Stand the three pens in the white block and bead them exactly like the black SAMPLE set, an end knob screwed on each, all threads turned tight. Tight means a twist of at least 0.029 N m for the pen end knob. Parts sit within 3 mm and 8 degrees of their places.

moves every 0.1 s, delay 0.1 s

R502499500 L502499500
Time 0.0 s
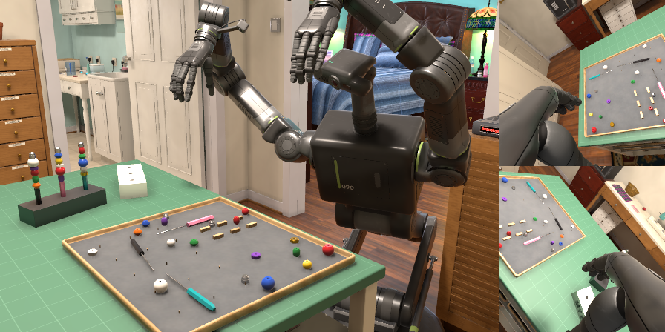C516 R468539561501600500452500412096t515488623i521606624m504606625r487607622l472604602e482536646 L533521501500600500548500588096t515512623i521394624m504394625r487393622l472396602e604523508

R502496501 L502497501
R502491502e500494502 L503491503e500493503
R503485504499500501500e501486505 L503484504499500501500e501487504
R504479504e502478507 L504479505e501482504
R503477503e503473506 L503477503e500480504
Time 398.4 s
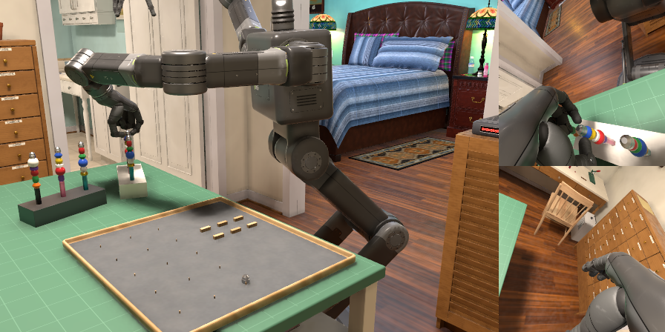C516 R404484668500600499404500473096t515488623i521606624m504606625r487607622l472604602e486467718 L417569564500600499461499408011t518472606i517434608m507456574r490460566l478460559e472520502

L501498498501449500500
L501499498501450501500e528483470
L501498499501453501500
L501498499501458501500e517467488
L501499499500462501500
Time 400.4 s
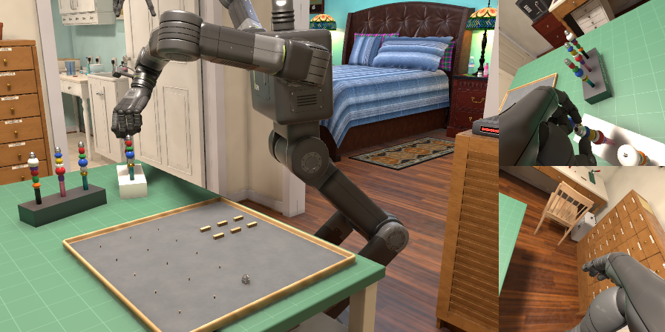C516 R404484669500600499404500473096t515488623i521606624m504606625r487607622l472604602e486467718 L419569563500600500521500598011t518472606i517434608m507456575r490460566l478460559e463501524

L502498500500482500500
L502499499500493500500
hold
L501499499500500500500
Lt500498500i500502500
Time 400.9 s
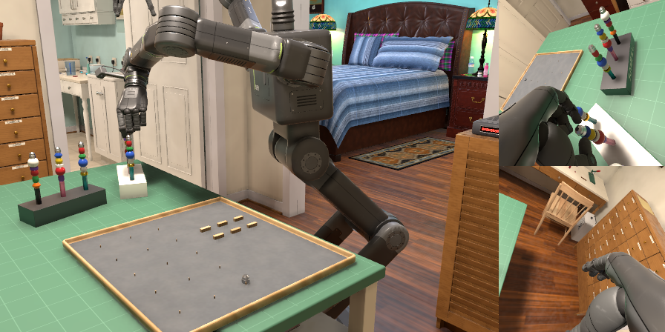C516 R404484668500600499404500473096t515488623i521606624m504606625r487607622l472604602e486467718 L419569564500600500499500600011t518472606i517434608m507456575r490460566l478460559e462500528

Lt500495500i501505500
hold
Li501505500
Li500505500
Lt500499500i500505500
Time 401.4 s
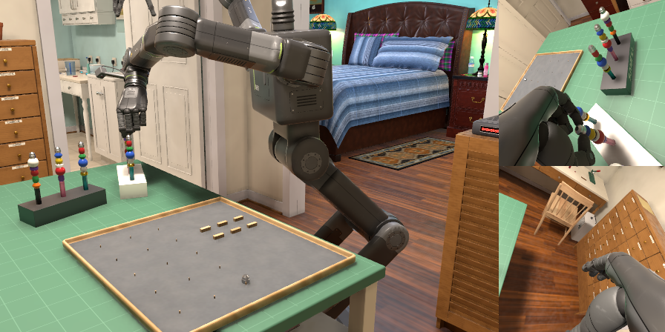C516 R404484669500600499404500473096t515488623i521606624m504606625r487607622l472604602e486467718 L419569564500600500499500600003t518467607i518440608m507456575r490460566l478460559e462500528

Lt500502499i500501499
Lt500499498i500502498m500500498r500500499l501500499
Lt500497498m500500497r500500497l501500497
Lm500500497
Lt501496499i501504499m500500497r500500497
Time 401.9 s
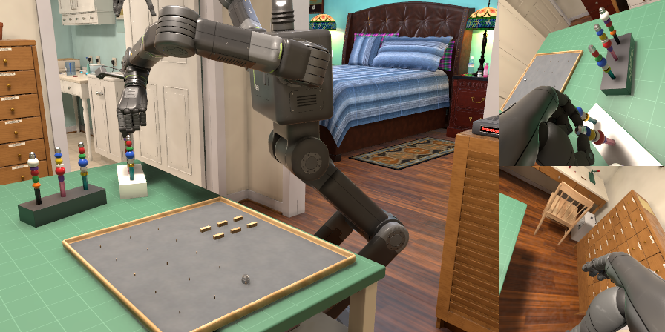C516 R404484669500600499404500473096t515488623i521606624m504606625r487607622l472604602e486467718 L419569564500600500499500600002t518467606i518442607m507456572r491460563l479460557e462500528

Lm500500497r500500497l500500498
Lt500496499m500500497l500500498
Li501505498m500500497r500500497l500499498
L501499499500501500500m500500497r500500497l500499498
L501499499500510500500t500495498m500500497l500499498
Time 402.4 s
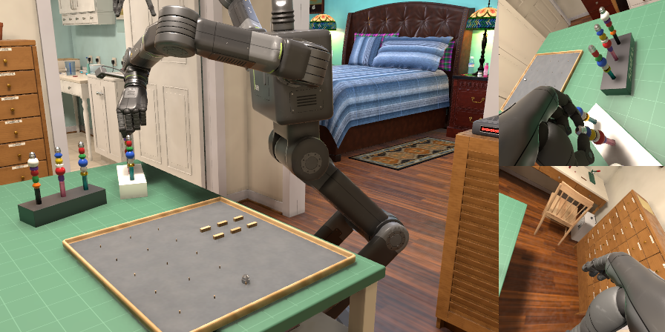C516 R404484669500600499404500473096t515488623i521606624m504606625r487607622l472604602e486467718 L419569564500600500499500600002t518466606i519443608m507456568r491460560l479460554e462500528

L501499499500522500500
L500499498500535500500m500500497r499499498l500499498
L500499497500545500500e514488472
L500499498500550500500
L500499499501550500500m500499499r500498499e520492464
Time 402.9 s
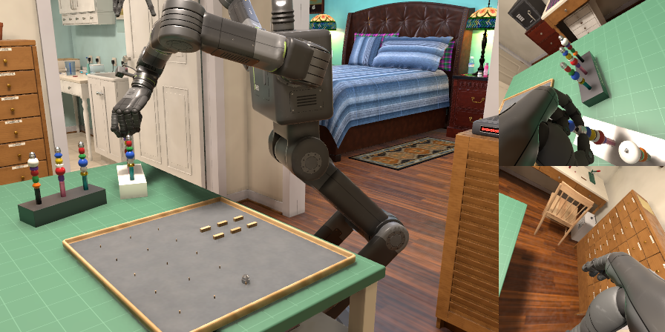C516 R404484669500600499404500473096t515488623i521606624m504606625r487607622l472604602e486467718 L419569563501600499560500580002t518466606i519443608m507456563r490459556l478458551e468495517

L500499499501551500500
L500499499500551501500
L500499499500551501500e526506461
L499499499501551500500
L499499500501546500500e522505473
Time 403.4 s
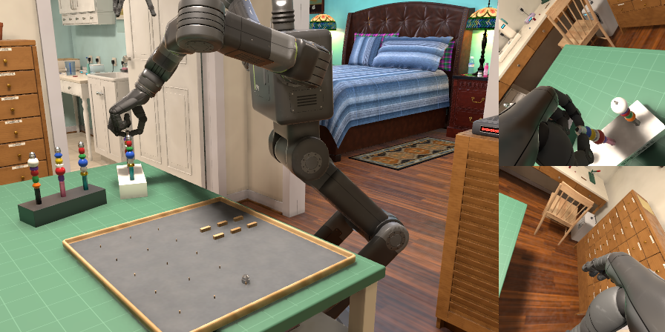C516 R404484669500600499404500473096t515488623i521606624m504606625r487607622l472604602e486467718 L418569563501600499600499499002t518466606i519443608m507455563r490458556l478458551e481497497

L499499500501540500500e516498484
L500499500501538500500
L499499499501535500500
L499499499501533500500
L499499500501533500500e499528492
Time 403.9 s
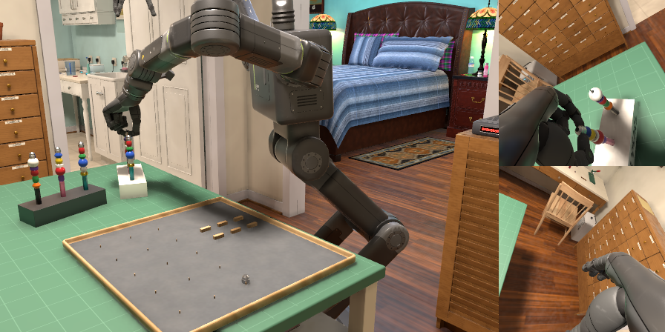C516 R404484669500600499404500473096t515488623i521606624m504606625r487607622l472604602e486467718 L418569563500600499578499437002t518466606i519443608m507455563r490458556l478458551e486499491

L500499500500536500500
L501499500500537500500
L501499500500541500500
L501500501500546500500
L501499501501550500500e475519526
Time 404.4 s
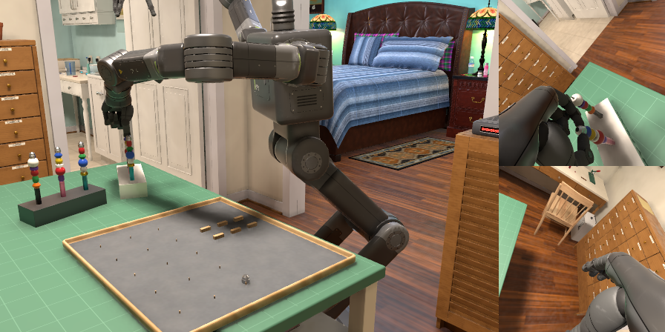C516 R404484668500600499404500473096t515488623i521606624m504606625r487607622l472604602e486467718 L417569564500600499517499401002t518466606i519443608m507455563r490458556l478458551e480515494

L501499501501551500500
L502499501500552501500
L503500501500551501500e471502543
L502499500499547500500
L502499500499538500500
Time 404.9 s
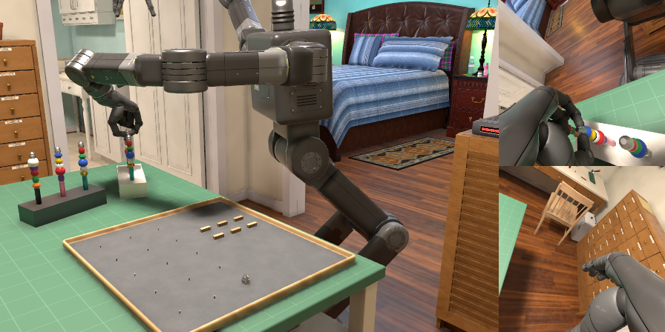C516 R404484669500600499404500473096t515488623i521606624m504606625r487607622l472604602e486467718 L418569565500600501433501426002t518466606i519443608m507455563r490458556l478458551e465519513

L502499500499526500500
L502499499499513501500
hold
hold
hold
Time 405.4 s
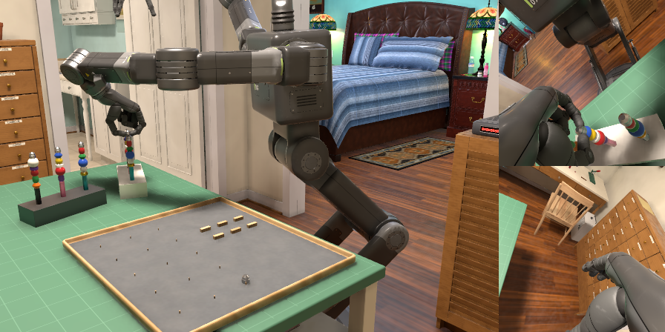C516 R404484668500600499404500473096t515488623i521606624m504606625r487607622l472604602e486467718 L418569565500600501417500444002t518466606i519443608m507455563r490458556l478458551e463519518

Lt501497499i500503499
Lt500499500i500501500
Lt500501500i500499500
L501499499t500502500i500499500
Lt500502500i500498499
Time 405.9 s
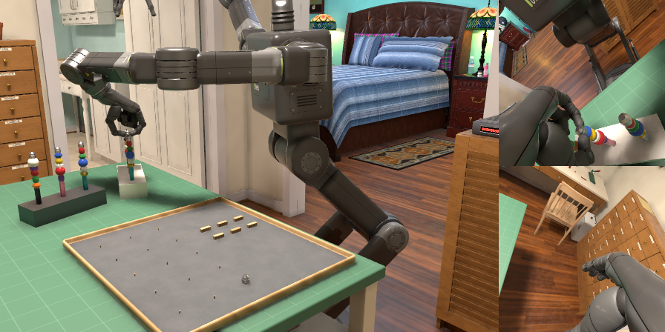C516 R404484669500600499404500473096t515488623i521606624m504606625r487607622l472604602e486467718 L418569565500600501417500444004t518467607i519441608m507455563r490458556l478458551e463519519

Lt500503500i500497499
Lt499505500i499493500m500501503r500501502l500501501
Lt499503500m500501507r500503503l501503503
Li499497500m500502507r500501506l500502505
Lm500500506r500501504l500501503
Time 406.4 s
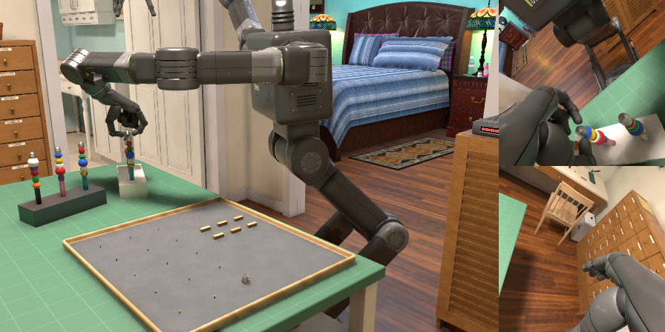C516 R404484669500600499404500473096t515488623i521606624m504606625r487607622l472604602e486467718 L418569565500600500417500444012t517472607i518434608m507457569r490460559l479461554e463519519

Lm499500505r500500503l500500502
Lr500500502l501500502
L501499499500497500500r500500502
L500499499500486500500m500500501r500500502
L500499499500474500500r500500502l500500502e510498478
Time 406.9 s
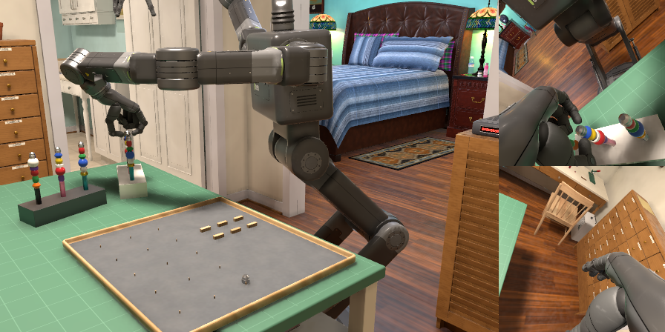C516 R404484669500600499404500473096t515488623i521606624m504606625r487607622l472604602e486467718 L418569565500600500422500437011t517472607i518435608m506457574r490460564l479461557e463519517

L500499498500461500500r500500502
L501499497500452500500r500500502l500500502
L501499498501448500500e529496456
L501498498501448501500
L500498498500448501500e529484467
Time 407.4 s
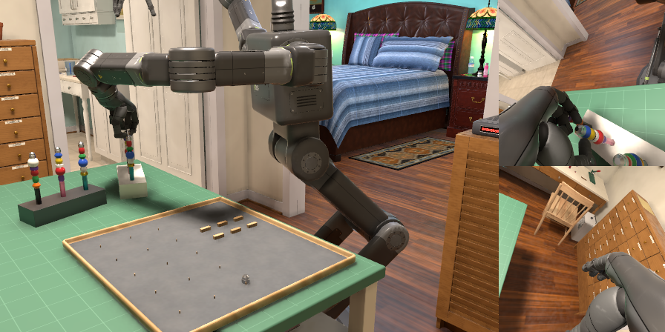C516 R404484668500600499404500473096t515488623i521606624m504606625r487607622l472604602e486467718 L417569564500600499484499401011t517472607i518435608m506457574r490460566l479461559e473518501

L501499498501449501500
L501499499501455501500e520471484
L502499499501460501500
L501498499501464500500e509464501
L502498499501467500500
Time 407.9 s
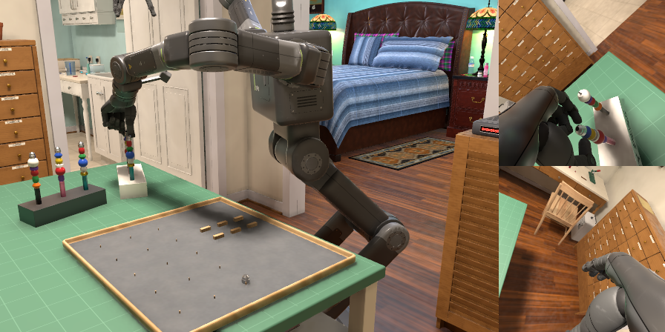C516 R404484669500600499404500473096t515488623i521606624m504606625r487607622l472604602e486467718 L417569563500600499568500426011t517472607i518435608m506457574r490460566l479461559e486502491

L502499499500469500500e501466512
L502500499500467500500
L501499499500465500500
L501499499500463500500
L501499499500459500500e485493520
